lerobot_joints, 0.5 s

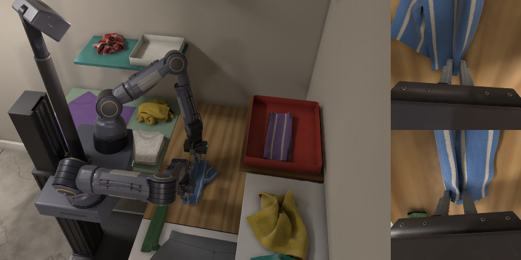R joints 2 84 34 96 -93 52 6, 410 36 766, 5 3 -100, 100 -6 5, 24. L joints 21 58 4 106 -72 20 -43, 432 260 771, 7 -4 -100, -100 6 -7, 13. Torso joints 594. Base. Camera 647 -918 2154, -13 70 -70, 99 16 -2
{"right_j1.pos": 2.1, "right_j2.pos": 84.2, "right_j3.pos": 34.2, "right_j4.pos": 96.0, "right_j5.pos": -92.6, "right_j6.pos": 52.1, "right_j7.pos": 5.6, "right_grip.pos": 22, "left_j1.pos": 20.8, "left_j2.pos": 57.6, "left_j3.pos": 3.7, "left_j4.pos": 106.2, "left_j5.pos": -72.4, "left_j6.pos": 19.6, "left_j7.pos": -43.4, "left_grip.pos": 12, "t1.pos": 594.1, "forward.pos": 0.0, "left.pos": 0.0, "turn_left.pos": 0.0}

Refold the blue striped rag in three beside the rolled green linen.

{"right_j1.pos": 1.5, "right_j2.pos": 82.0, "right_j3.pos": 35.3, "right_j4.pos": 97.3, "right_j5.pos": -90.2, "right_j6.pos": 53.6, "right_j7.pos": 5.2, "right_grip.pos": 29, "left_j1.pos": 21.5, "left_j2.pos": 55.5, "left_j3.pos": 5.6, "left_j4.pos": 107.3, "left_j5.pos": -69.9, "left_j6.pos": 22.1, "left_j7.pos": -45.8, "left_grip.pos": 27, "t1.pos": 594.2, "forward.pos": 0.2, "left.pos": 0.0, "turn_left.pos": 0.0}
